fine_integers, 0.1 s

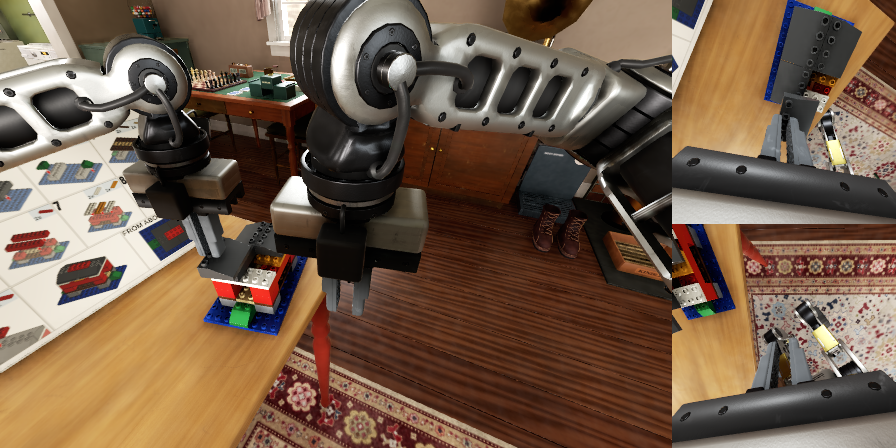R 287 -82 179, 0 1 -100, -46 -89 -1, 15. L 440 63 153, 0 1 -100, -41 -91 0, 9. Base. Camera 123 -24 410, 76 -22 -62, -28 -96 0
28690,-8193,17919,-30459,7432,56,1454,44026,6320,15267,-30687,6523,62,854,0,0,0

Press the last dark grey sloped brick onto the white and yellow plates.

27869,-8890,18119,-30477,7454,111,1454,45267,2329,13567,-30589,7345,70,0,2,-2,-1
